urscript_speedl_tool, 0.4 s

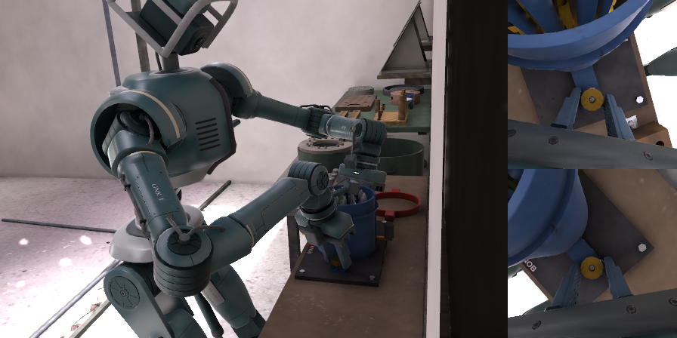R 130 504 940, 26 94 23, 66 0 -75, 34. L 203 504 1149, -26 94 -22, -66 -1 75, 34. Base. Camera 540, -3 30 95, 100 8 0

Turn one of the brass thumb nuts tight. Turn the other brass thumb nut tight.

speedl(in_tool([0.002, 0.003, 0.003, 0.73, -0.02, -1.99]), a=5) # right
rq_move(175) # right
speedl(in_tool([0.003, 0.003, 0.000, 0.73, 0.01, -1.99]), a=5) # left
rq_move(176) # left
set_base([0.000, 0.000, 0.000])
